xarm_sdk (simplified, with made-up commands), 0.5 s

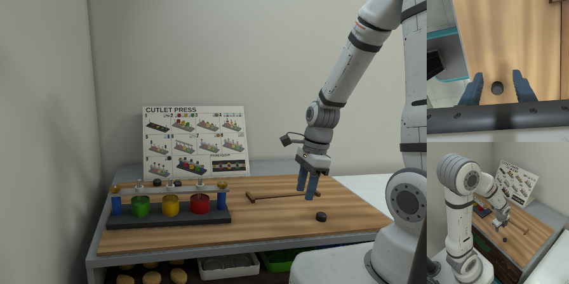R 379 42 103, 1 10 -100, 99 -10 0, 46. Base. Camera -292 488 469, 93 -24 -29, -24 -97 3
arm.set_servo_cartesian([379.3, 42.2, 102.8, 180.0, -5.7, 84.2])
arm.set_gripper_position(353)
base.move(0.0, 0.0, 0.0)

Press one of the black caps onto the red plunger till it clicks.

arm.set_servo_cartesian([366.3, -14.9, 68.1, 180.0, -5.7, 92.2])
